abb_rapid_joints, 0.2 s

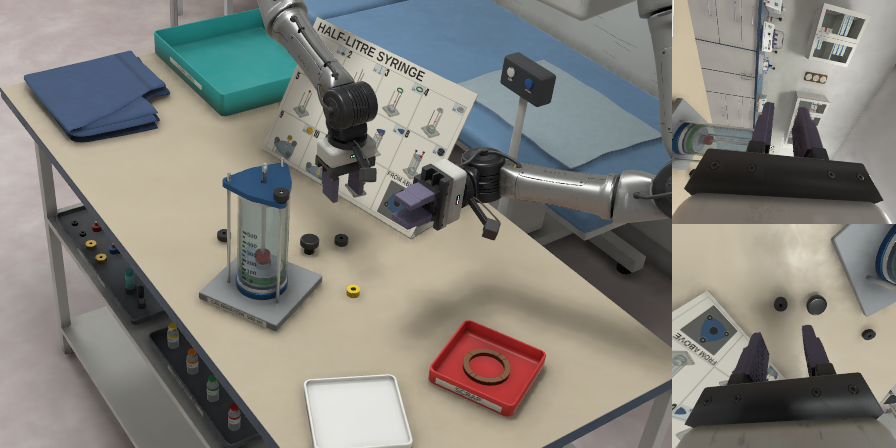R joints 52 28 -99 102 50 -73 2, 371 -86 132, 0 0 -100, 99 -16 0, 43. L joints 16 37 -69 110 -65 -66 9, 455 152 259, 100 -1 0, 0 0 100, 26. Torso joints 616. Base. Camera 1433 1037 1191, -55 -59 -59, -76 65 6
T_ROB_R: MoveAbsJ [52.2,28.4,-99.1,102.3,50.0,-73.4,1.8], vmax, fine, tool0;
T_ROB_R: g_MoveTo 43.5;
T_ROB_L: MoveAbsJ [16.4,37.4,-68.6,110.3,-65.1,-65.7,9.4], vmax, fine, tool0;
T_ROB_L: g_MoveTo 25.8;
Set_torso [615.7];
Set_base [0.0,0.0,0.0];

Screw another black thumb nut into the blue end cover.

T_ROB_R: MoveAbsJ [48.4,26.5,-100.2,95.8,47.0,-68.9,0.2], vmax, fine, tool0;
Set_base [0.0,0.1,0.0];
